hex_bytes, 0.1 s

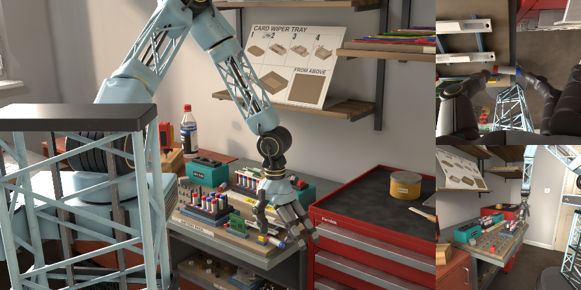R 141 712 1350, 1 100 -2, 67 -2 -75, 72, tips 0 -49 176, 30 123 158, 0 46 178, -30 123 158. Base. Camera 1633, -1 31 95, 100 4 0

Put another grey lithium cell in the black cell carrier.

7FE8307998587AC8EAA9F8008287FF8008008008007D2800800800800800800800
